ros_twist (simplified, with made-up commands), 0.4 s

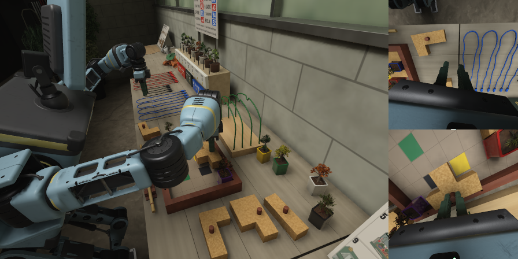R 604 -67 84, 1 -1 -100, 27 96 -1, 13. L 408 375 190, 0 -1 -100, 26 97 -1, 23. Base. Camera 385 -657 601, 21 80 -56, 95 -30 -8

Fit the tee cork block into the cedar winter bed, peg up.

right_twist: {linear: {x: 0.000, y: 0.001, z: -0.026}, angular: {x: 0.00, y: 0.00, z: 0.00}}
right_gripper: {position: 0.000}
left_twist: {linear: {x: 0.000, y: 0.000, z: 0.000}, angular: {x: 0.00, y: 0.00, z: 0.00}}
left_gripper: {position: 0.023}
cmd_vel: {linear: {x: 0.000, y: 0.000}, angular: {z: 0.000}}
